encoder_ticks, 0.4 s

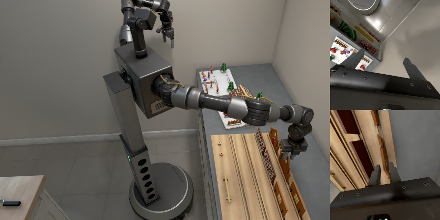R joints 98 60 -128 58 -66 19 -149, 492 -659 136, -1 0 -100, 86 -51 -1, 24. L joints -31 130 24 114 -63 25 139, 441 453 333, 0 0 -100, 0 100 0, 110. Torso joints 904. Base. Camera -318 -1052 1189, 30 68 -67, 87 -48 -10
3161,2730,596,2704,1303,2269,355,24,1695,3529,2323,3343,1329,2333,3631,110,904,0,0,2048

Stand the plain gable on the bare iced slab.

3099,2719,605,2684,1355,2274,366,24,1696,3529,2323,3343,1328,2333,3631,110,905,0,0,2048
